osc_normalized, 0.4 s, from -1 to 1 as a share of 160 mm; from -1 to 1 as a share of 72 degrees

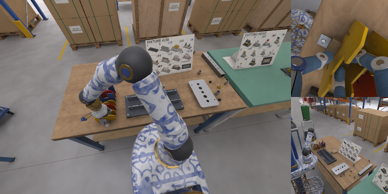R 326 350 50, 0 -1 -100, 100 -1 0, 21, tips 0 -19 146, 16 9 146, -16 10 147. Base. Camera 9 139 712, 54 -10 -83, -18 -98 0

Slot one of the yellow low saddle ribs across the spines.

[0.000, 0.000, 0.000, 0.000, 0.000, 0.000, 0.89, 0.000, 0.035, 0.000, -0.034, -0.015, 0.000, 0.040, -0.023, -0.005, 0.000, 0.000, 0.000]
